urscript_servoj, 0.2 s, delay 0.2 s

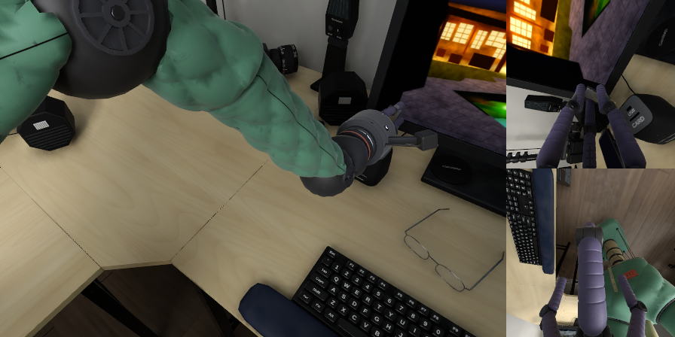R joints -26 21 24 86 -21 60 38, 495 2 316, 0 0 -100, 0 -100 0, 102. L joints 38 52 14 72 5 -49 123, 680 659 158, 74 64 -21, 41 -68 -62, 21. Torso joints 256. Camera 379 222 561, 3 65 -76, 99 -12 -6
servoj([-0.4518, 0.3621, 0.4266, 1.4940, -0.3651, 1.0460, 0.6651]) # right
rq_move(0) # right
servoj([0.6687, 0.9039, 0.2427, 1.2601, 0.0840, -0.8638, 2.1422]) # left
rq_move(202) # left
set_torso([0.256])

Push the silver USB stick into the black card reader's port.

servoj([0.6866, 0.9506, 0.2490, 1.2276, 0.0595, -0.8827, 2.1598]) # left
rq_move(255) # left
